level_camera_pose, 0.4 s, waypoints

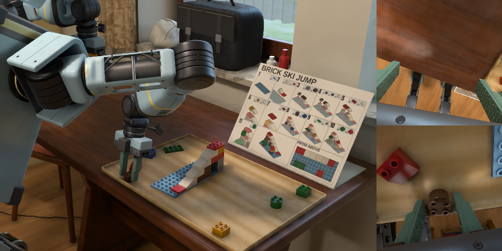R -164 686 1228, -14 98 -15, 74 0 -67, 41. L -321 466 1524, 0 100 0, 80 0 -60, 110. Base. Camera 711, 1 39 92, 100 -2 0
R459671557486598485574500433041 L420616631500600500580500440110 B500500500

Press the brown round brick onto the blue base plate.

R460671557487598485575500434000
